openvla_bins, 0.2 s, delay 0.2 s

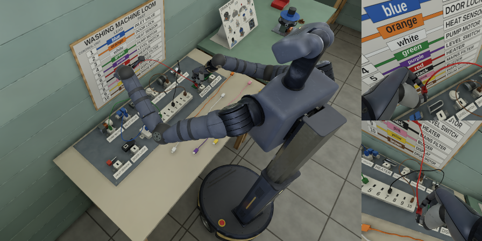R 94 -210 1423, -8 73 68, -69 -54 49, 5, tips 15 32 124, 15 61 125, 7 45 63, -10 43 56, -22 42 51. L -269 -229 1305, 17 28 94, 70 63 -32, 5, tips 15 -33 124, 15 -62 125, 7 -45 63, -10 -43 56, -22 -42 51. Base. Camera 1194, 3 -58 -81

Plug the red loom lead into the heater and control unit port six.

128 128 128 128 128 128 0 128 128 128 128 128 128 128 128 128 128 128 128 128 128 128 128 128 128 128 128 128 0 128 128 128 128 128 128 128 128 128 128 128 128 128 128 128 128 128 128
